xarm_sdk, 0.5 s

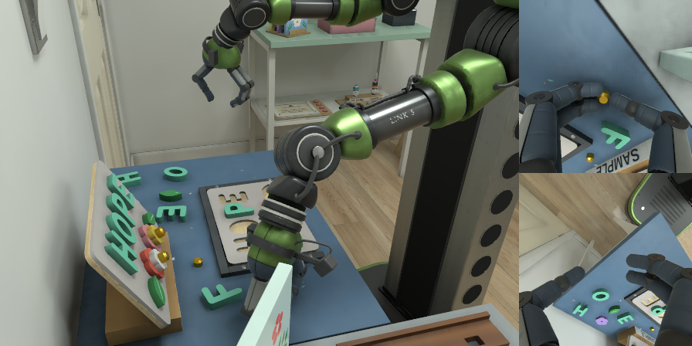R 376 -288 881, 0 0 -100, -66 75 0, 50, tips 0 -34 131, 12 33 132, -12 33 132. L 498 243 769, 0 0 -100, 85 52 0, 7, tips 0 13 128, 12 -11 131, -12 -11 130. Base. Camera 709 667 1268, -35 -79 -50, -91 41 0
right.set_servo_cartesian([376.1, -288.4, 880.6, -180.0, 0.0, -138.5])
right.set_gripper_position(335)
right.move_thumb(0.0, -34.1, 130.9)
right.move_index(11.5, 32.7, 131.6)
right.move_middle(-11.5, 32.6, 131.7)
left.set_servo_cartesian([497.5, 243.3, 769.2, 179.8, 0.2, 121.6])
left.set_gripper_position(47)
left.move_thumb(0.0, 12.9, 128.4)
left.move_index(11.5, -11.4, 130.8)
left.move_middle(-11.5, -11.0, 130.0)
base.move(0.0, 0.0, 0.0)

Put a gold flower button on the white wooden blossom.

right.set_servo_cartesian([375.6, -288.5, 880.8, -179.9, 0.0, -138.5])
right.set_gripper_position(337)
right.move_thumb(0.0, -34.2, 130.1)
right.move_index(11.5, 33.0, 131.7)
right.move_middle(-11.5, 32.8, 131.7)
left.set_servo_cartesian([436.7, 140.3, 798.8, 179.8, 0.2, 143.8])
left.set_gripper_position(22)
left.move_thumb(0.0, 10.9, 127.6)
left.move_index(11.5, -9.7, 129.3)
left.move_middle(-11.5, -9.8, 129.3)
base.move(0.1, -0.1, 0.0)
